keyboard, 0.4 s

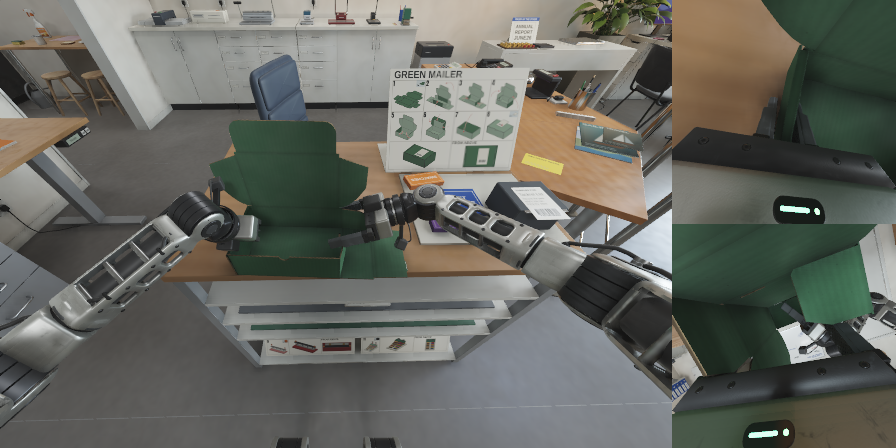R -1 407 375, -94 33 -2, -3 -16 -99, 106. L -215 444 378, 2 85 52, 100 -1 -3, 20. Base. Head 0 47. Camera 1328, 0 73 68, 100 0 0

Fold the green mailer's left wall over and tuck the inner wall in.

R> x1 L> d1 r7 s1 x1
